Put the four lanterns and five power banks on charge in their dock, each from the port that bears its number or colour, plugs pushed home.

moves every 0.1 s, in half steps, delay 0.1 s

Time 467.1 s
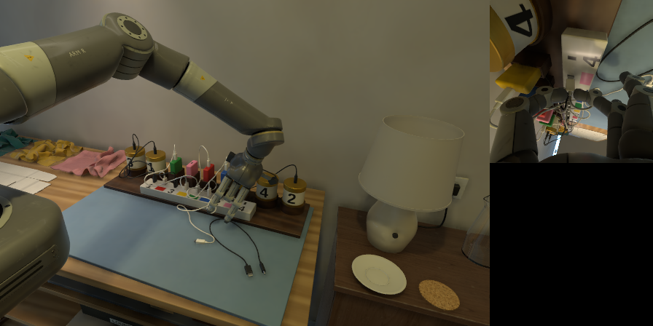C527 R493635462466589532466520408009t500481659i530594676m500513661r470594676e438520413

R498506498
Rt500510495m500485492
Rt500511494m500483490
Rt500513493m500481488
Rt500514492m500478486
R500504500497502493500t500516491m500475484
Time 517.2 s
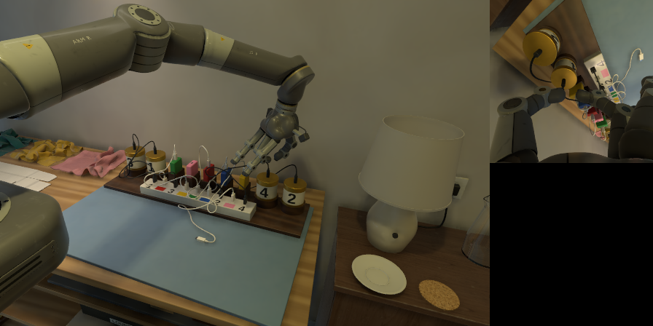C527 R523605464487598516416498446016t500478657i530623658m500517659r470623658e449515409

R449488454495552517500
R453498457495552517500i500501499r500503497
R454500459495552517500t500499500i500503497r500505496
R458502462493552519500i500503497
R460504462493550519500i500505496r500503497
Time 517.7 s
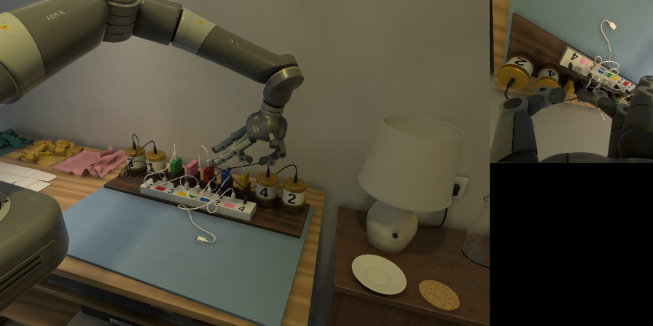C527 R510602452481596521402483493019t500478658i530621660m500520660r470621661e435502410

R462506465493550519500r500504496e480480496
R463506467493550519500i500505496
R463504467493550519500
R463504467492550521500
R466504465490548521500
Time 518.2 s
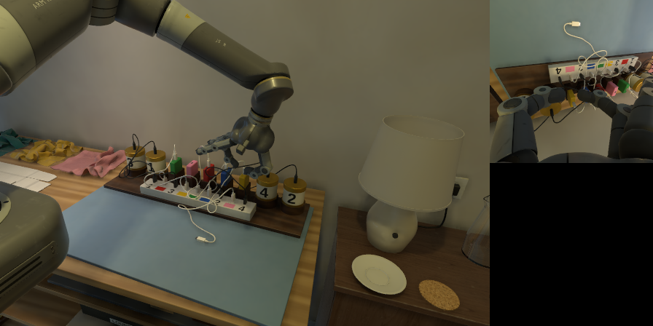C527 R499604442476594526415467542019t500478658i530624657m500520660r470621660e430494408

R465504467490548521500
R463506467490548523500e496482491
R465508467490548523500e497486493
R465514467488548522500
R465518469488548524500
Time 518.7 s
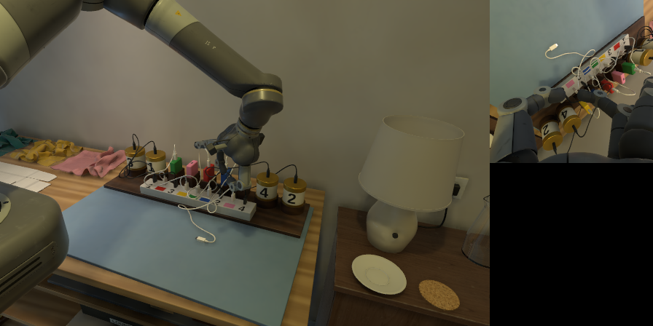C527 R489605433471591530453459578019t500478658i530625657m500520660r470621660e428488405

R469526470488548524500
R472534473488546524500
R476542477488546524500
R479550480486546524500e523524506
R486560485486546524500e531534510
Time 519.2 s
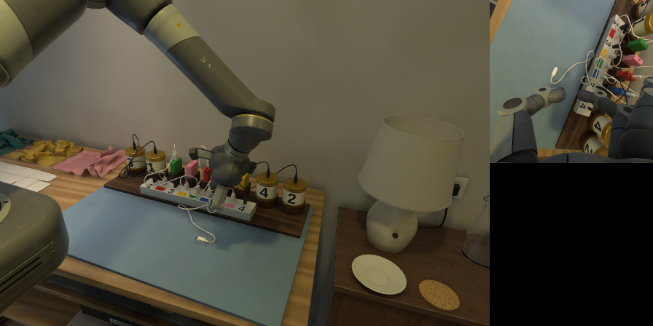C527 R481615426465587534503465593019t500478658i530625657m500520660r470621660e432487404

R490568490486544524500e541540507
R495576493486544524500e548548506
R497580493488540522500e545556508
R497572495494522513500e533554510
R496560497497506504500e519546509
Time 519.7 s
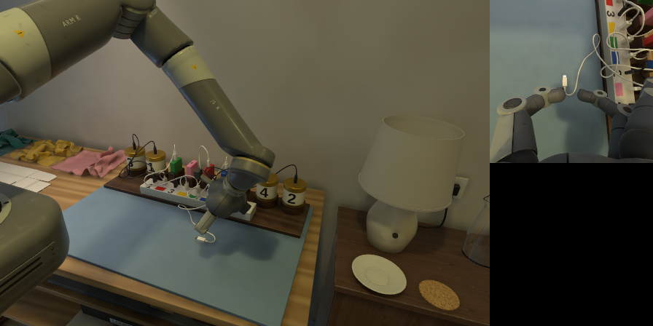C527 R479635423460584538546483587019t500478658i530625657m500520660r470621660e443500406

R496540497e509530506
R498522498e506518503
Re500506502
R500502500
hold
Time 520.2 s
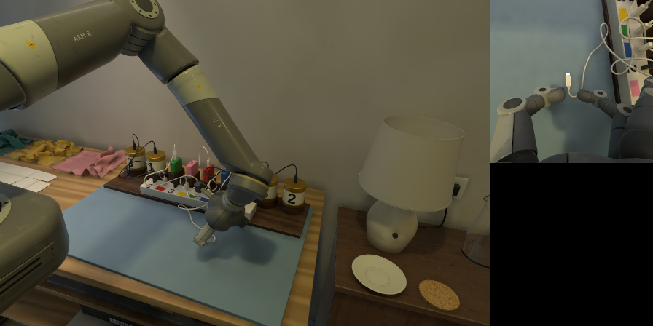C527 R478643423460584538547483587019t500478658i530625657m500520660r470621660e446507408

hold
hold
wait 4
R493512503500502500500
R489526504500502502500
R489532506498502502500
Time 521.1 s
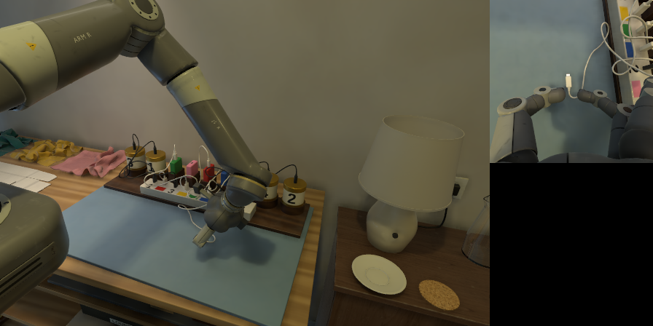C527 R477645423460584538548484586019t500478658i530625657m500520660r470621660e445508408

R491532504
R491528503
R496522501
R500516500
R500512500
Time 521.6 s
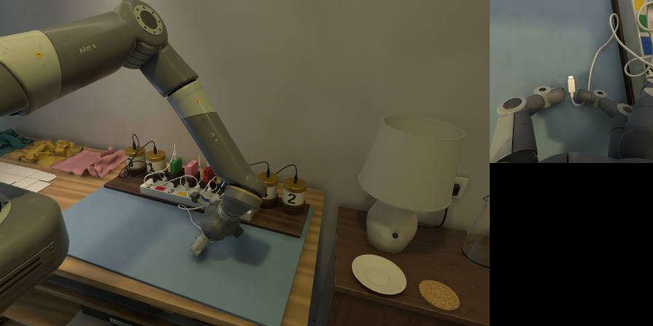C527 R475653424460584537548485586019t500478658i530625657m500520660r470621660e446514409

hold
R500502500r500503498
Rr500503497
Rt500499501r500503497
R500502500r500504496
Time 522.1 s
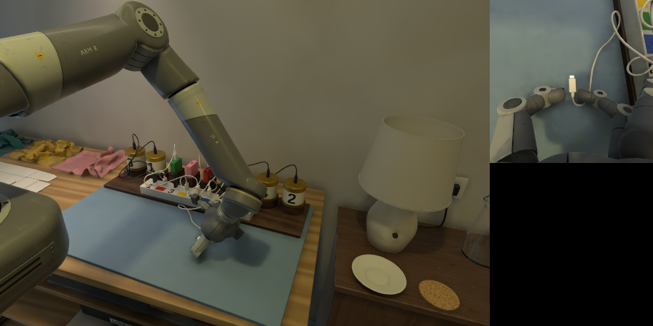C527 R475653424460584537548485586019t500478657i530625657m500520660r470622659e447515409

R498502498498500502500r500504496e495506503
R497502493495500503500r500504496
R497502493495502503500
R497502493493504503500t500498502r500501499
R497502493493504505500
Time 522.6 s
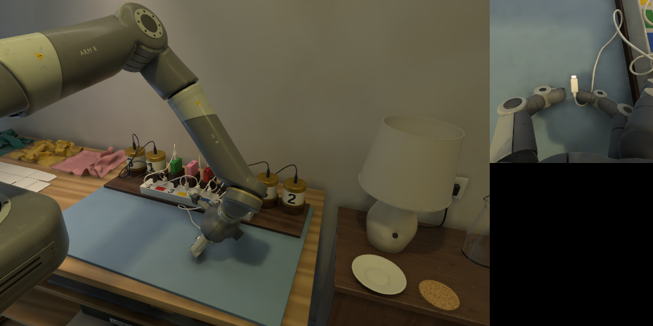C527 R475654423459584535549488586018t500479657i530626656m500520660r470627655e446515410

R499502494493506505500
Rt500498501r500499501
R502504498495506503500t500499500
R502504502t500500499i500496503r500497503
R502504502i500496504
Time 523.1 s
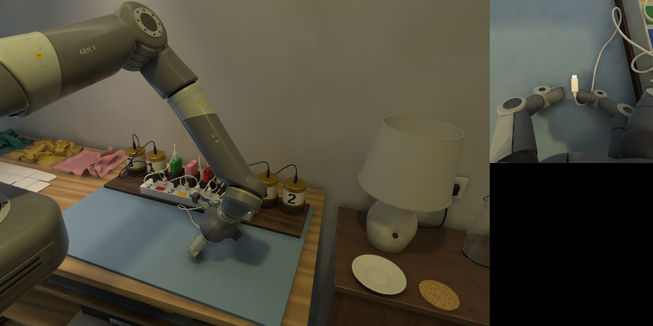C527 R474653423459584535552490585020t500477659i530628653m500520660r470627654e446515410

Rt500501499i500494506
Ri500493506
Ri500493506
Ri500493506
Ri500493506
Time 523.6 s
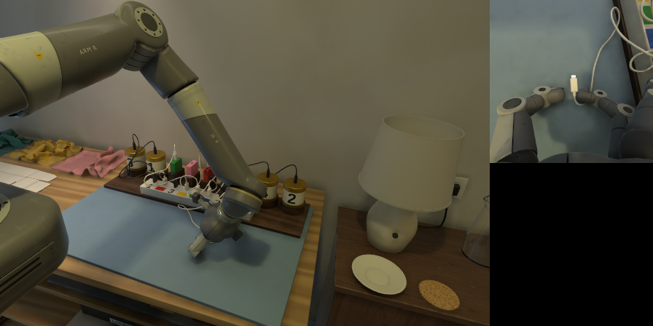C527 R475653423459584536553490584020t500477658i530627654m500520660r470625657e446515409

R498504498498502502500i500492507
R497504493500504498500
R496502491498504500500i500492507
R495502493495504503500i500497502
R495502493495504503500t500499501i500503498
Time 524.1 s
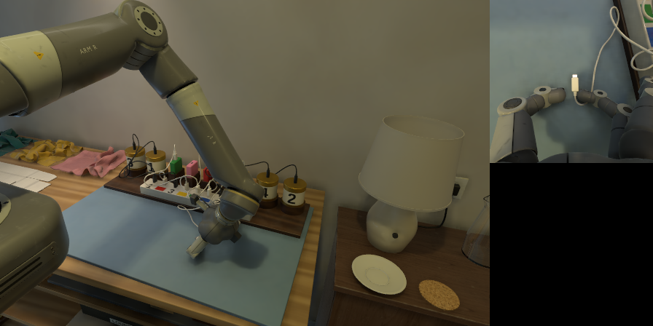C527 R474654422461584537554489583019t500478657i530620661m500520660r470625657e446514409

R497500495495506503500i500505496
R497500495495506503500
R498500498498504502500
R502500502i500502498
R503500507t500498501
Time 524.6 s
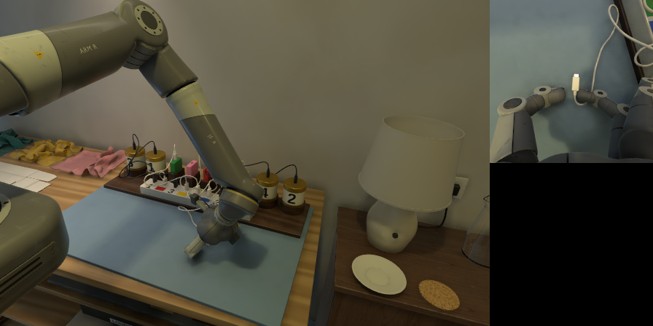C527 R474654421461585536558493581019t500478658i530622660m500520660r470625657e446514409

Ri500504496
hold
R500502500
hold
Ri500504496
R499502504
R501500506t500500501
R501502506
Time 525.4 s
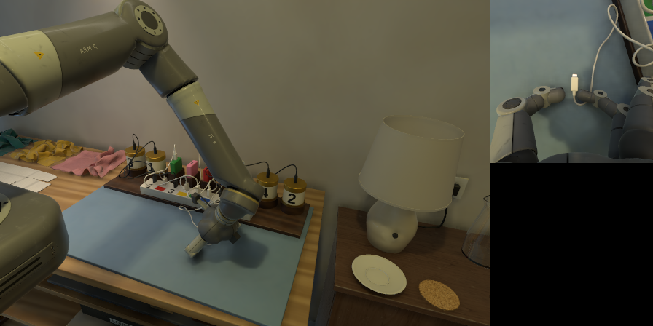C527 R474654422461585536558493581020t500477658i530622659m500520660r470625657e446514409

hold
Rt500501500
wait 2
Rt500505500i500503497m500495500
hold
Rt500505500
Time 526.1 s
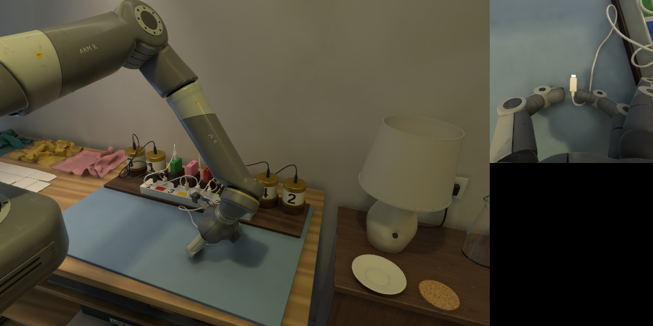C527 R474654422461585536558493581016t500479658i530622660m500518660r470625657e446514409

Rt500504500i500503497m500495500
Rt500503500m500499500
Rt500504500m500501500
hold
Rt500504499
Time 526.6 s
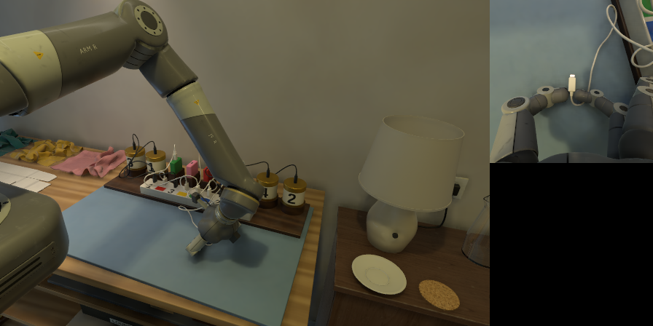C527 R474654423461585536558493581009t500483658i530621661m500515660r470625657e446514409

Rt500504499
Rt500504500
Rt500504500
R500500500t500501500
Rt500501498i500503497m500495497r500498502
Rt500501498i500500499m500493497r500494505
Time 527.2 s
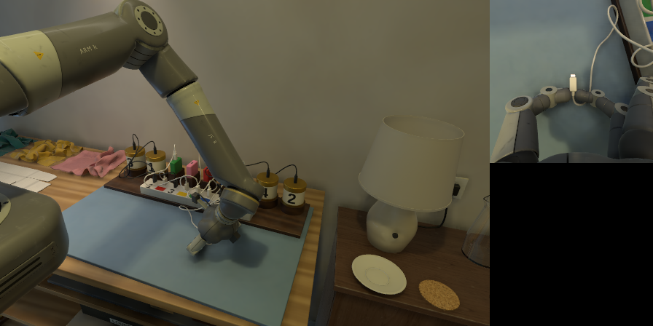C527 R474654423461585536558492581006t500488658i530620661m500517660r470625657e446514409

Rt500502498i500498502m500492497r500493506
Rt500504498i500497503r500493506
Rt500505497i500497502m500493497r500492506
Rm500492496r500492506
Rt500506496i500497502m500491495
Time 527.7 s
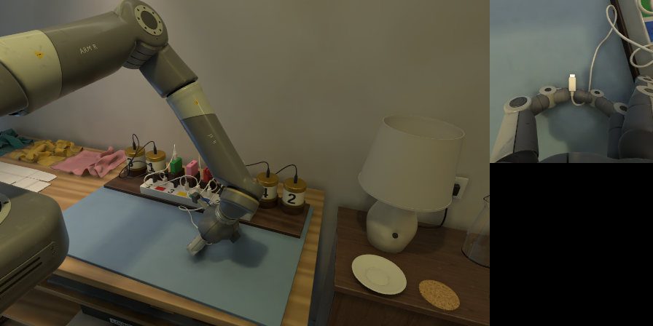C527 R474654423461585537558492581006t500486658i530615665m500515660r470622659e446514409

R498496500i500495503m500490495r500492506
R498486500t500507496i500494504
R498474500i500494504m500489494r500492506e490482500
R500464500t500508495i500493504m500488494r500492505e488476498
R500462500t500505497i500493504m500493497r500492505e489470496
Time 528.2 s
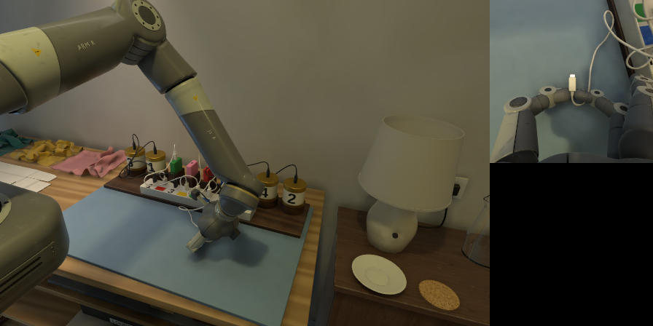C527 R474650423461585536558492581006t500486658i530608670m500515660r470613666e445511409

R502464500t500504497i500494503m500494497r500492505
R500472500i500494503r500492505
R500480500i500495503r500492505
R500488500i500495502r500491504
hold
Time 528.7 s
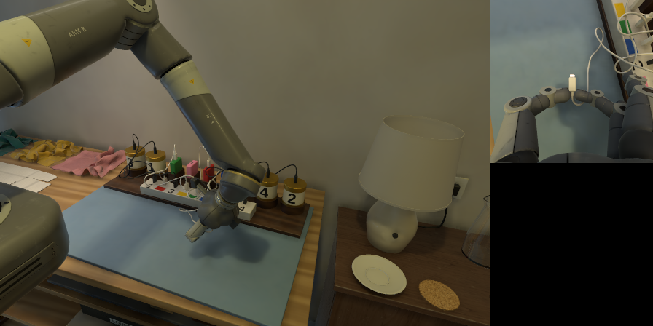C527 R474642423461585536558492581006t500486658i530599675m500515660r470601673e443504408

hold
Ri500499500r500499501
hold
R500490502502496498500
R499472504505488495500
R497454508508480491500
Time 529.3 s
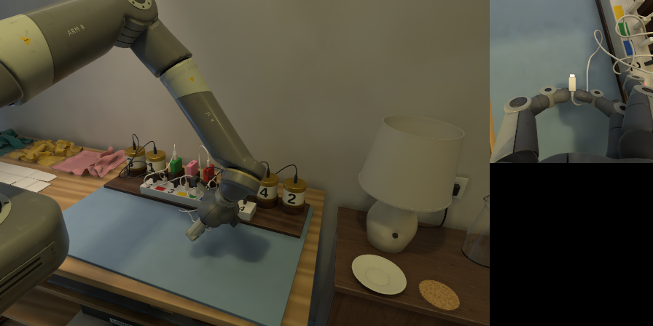C527 R474641423461584536557492582006t500486658i530595676m500515660r470595676e443503408

R494446509510472488500e466464498
R496444509511470486500t500505497m500493497e464466498
R496448509511470486500m500492496e468466494
R497452508512468488500t500506496m500490495e473470493
R498454510512468488500t500507495m500489494
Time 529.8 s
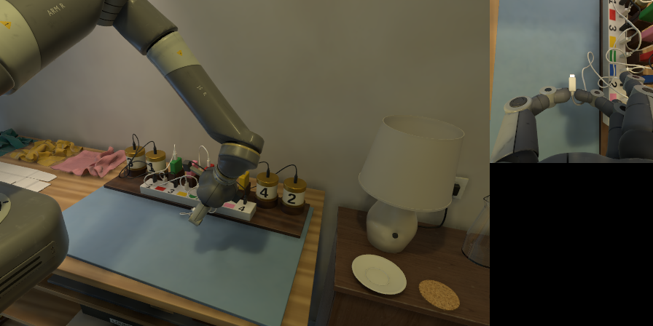C527 R473626425462586535533478592006t500486658i530595676m500515660r470595676e434493406

R498458512511468486500t500508495m500488493
R494460513511468486500t500509495m500486493
R493462515512470488500
R493466517512470488500
R494470523510468488500t500509494
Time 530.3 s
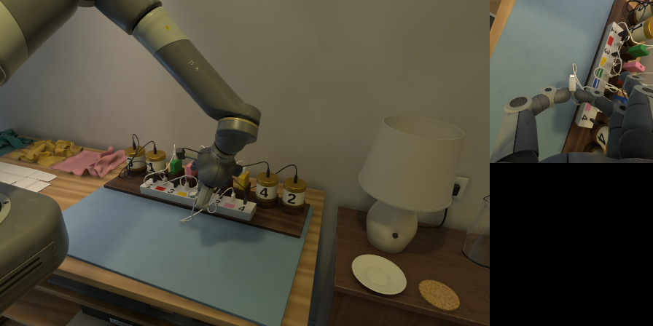C527 R472615429463587533501465594005t500487658i530595676m500515660r470595676e427486404

R491474525510468488500
R491476527510468488500e473494501
R493478529512468488500e473496501
R490484531512468488500
R488488530510468488500
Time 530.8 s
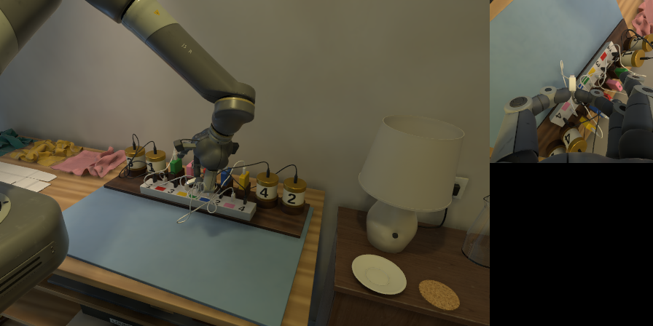C527 R470607436463588531467457584005t500487658i530595676m500515660r470595676e420483404

R488490532510470488500
R488492532512470488500
R490494533512468488500
R490496531512468488500
R488498530510468488500e480512509
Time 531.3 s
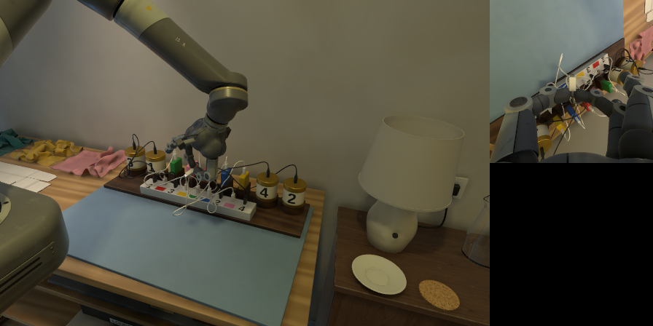C527 R467605445464589530439454564005t500487658i530595676m500515660r470595676e415484404

R488498532510468488500e480514509
R488498532510468488500e485512505
R490496533512468490500e487510506
R490496531512468490500e487510506
R490498531510468488500
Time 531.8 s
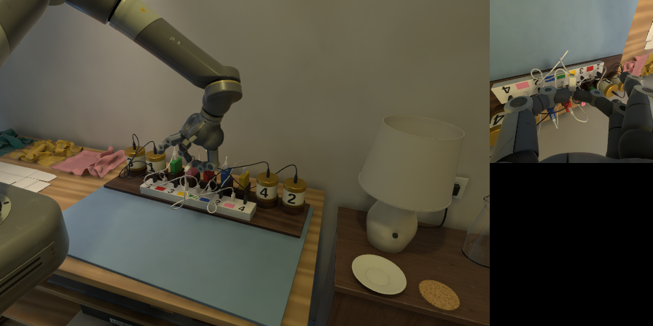C527 R463604453465590528417457536005t500487658i530595676m500515660r470595676e410487406

R488498532510468488500
R488498532510468490500
R490498533510468490500
R490498533512468490500
R488498530512468490500
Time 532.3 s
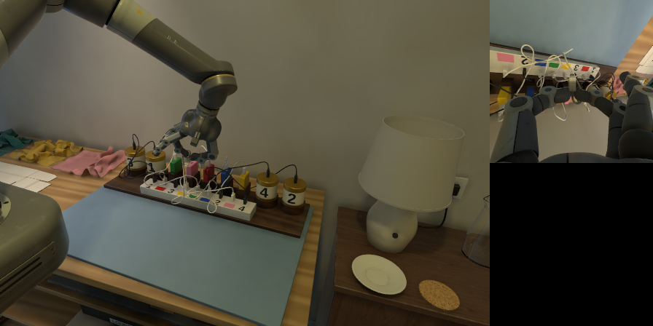C527 R461603462467591526407464504005t500487658i530595676m500515660r470595676e407490408

R488496532510468490500
R488496532510468490500
R488498534510468490500
R488498534510466490500
R488496534510466490500e490520508
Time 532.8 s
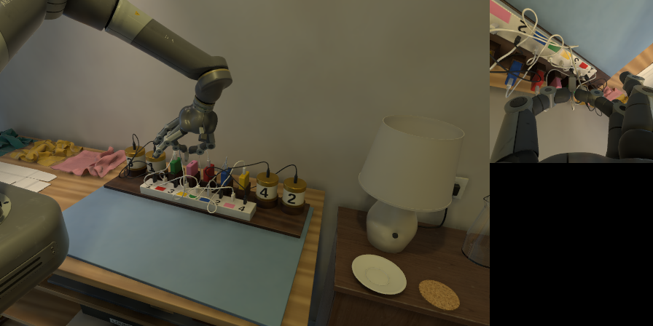C527 R457603472467591524408475470005t500487658i530595676m500515660r470595676e406493409

R487496536510468490500
R487498536510468490500
R489498537510468490500
R489496539510468492500
R487498540512466492500
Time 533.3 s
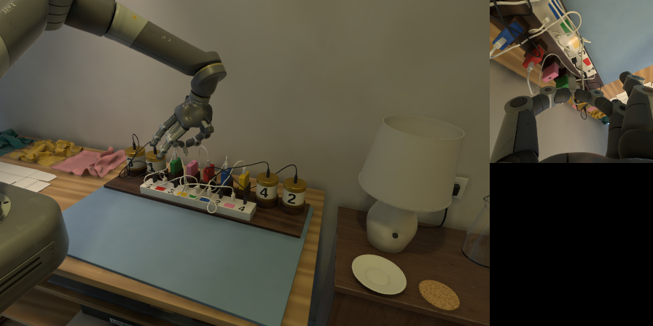C527 R454602482469592522421488440005t500487658i530595676m500515660r470595676e404498411

R484500542512466490500
R484502544510468490500
R484508546510468492500
R486518546510466492500
R486530546510466492500
